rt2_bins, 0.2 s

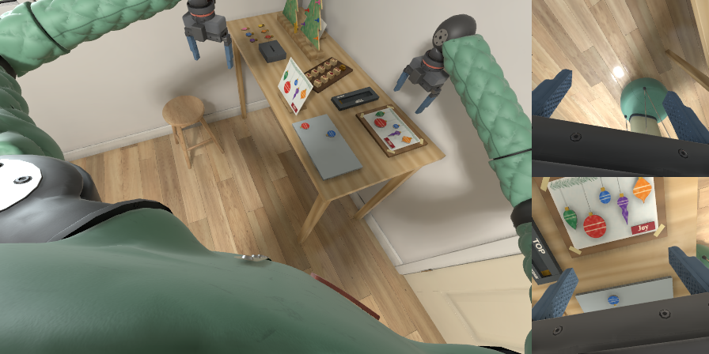R 878 -202 199, 0 0 -100, -75 -66 0, 110. L 676 432 308, 0 0 -100, 0 -100 0, 110. Base. Head 22 60. Camera 126 28 721, 46 19 -87, 38 -93 0

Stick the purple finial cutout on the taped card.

1 128 128 128 128 128 128 1 128 128 128 128 128 128 0 128 128 128 128 128
